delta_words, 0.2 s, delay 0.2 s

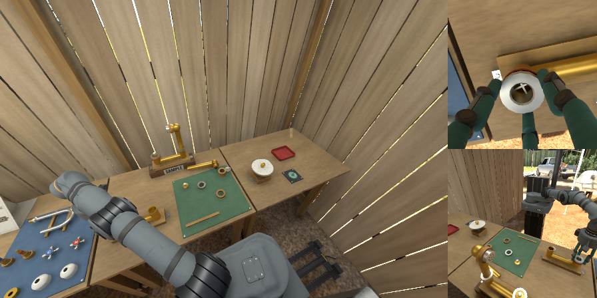R -510 711 292, -1 100 -1, 60 2 80, 56. Base. Camera 811, 0 66 75, 100 0 0

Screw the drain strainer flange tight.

R tipaway 0 open 15
